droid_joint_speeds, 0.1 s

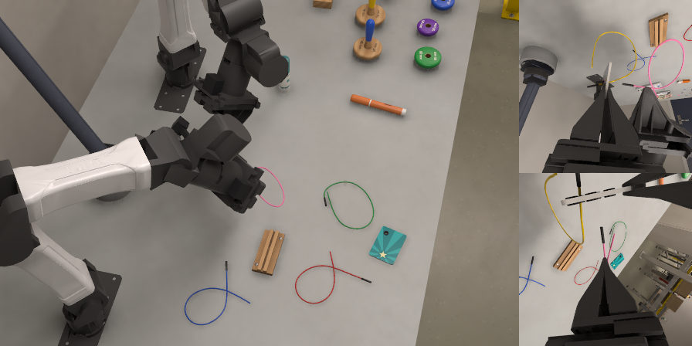R joints 39 -13 114 42 88 74, 301 -43 175, 45 40 -79, 41 69 59, 0. L joints 43 4 87 77 57 -84, 260 33 187, -25 -51 -82, 77 -62 15, 2. Camera 544 -771 1278, -16 55 -82, 97 23 -4

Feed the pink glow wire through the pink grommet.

[0.14, -0.02, 0.06, -0.04, 0.07, 0.09, 1.00, 0.00, 0.00, 0.00, 0.00, 0.00, 0.00, 1.00]
